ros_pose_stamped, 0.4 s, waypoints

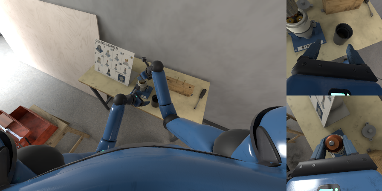R 625 -35 187, 44 35 -82, 62 -78 0, 52. L 464 -40 131, 38 -63 -67, -86 -52 0, 80. Base. Camera 99 -5 790, 51 -4 -86, -7 -100 0
right_pose: {position: {x: 0.6247, y: -0.0352, z: 0.1870}, orientation: {x: -0.901, y: -0.316, z: -0.280, w: 0.096}}
right_gripper: {position: 0.0523}
left_pose: {position: {x: 0.4644, y: -0.0401, z: 0.1312}, orientation: {x: 0.797, y: -0.450, z: 0.352, w: 0.198}}
left_gripper: {position: 0.0802}
base: {forward: 0.0000, left: 0.0000, turn_left: 0.000}

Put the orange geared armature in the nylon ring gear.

right_pose: {position: {x: 0.6236, y: -0.0355, z: 0.1800}, orientation: {x: -0.901, y: -0.316, z: -0.282, w: 0.097}}
right_gripper: {position: 0.0423}
left_pose: {position: {x: 0.4637, y: -0.0400, z: 0.1316}, orientation: {x: 0.797, y: -0.450, z: 0.352, w: 0.198}}
base: {forward: 0.0000, left: -0.0001, turn_left: 0.000}
